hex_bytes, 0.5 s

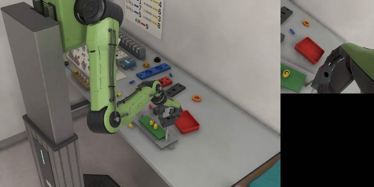R 144 934 1064, 2 100 -6, 87 1 49, 52, tips 15 13 125, 24 80 126, 6 80 125, -10 43 56. Base. Camera 1085, 1 60 80, 100 -2 0

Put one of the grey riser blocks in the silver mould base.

82C808ABC80580477F9D2800800800800800800800800800800800800800800800
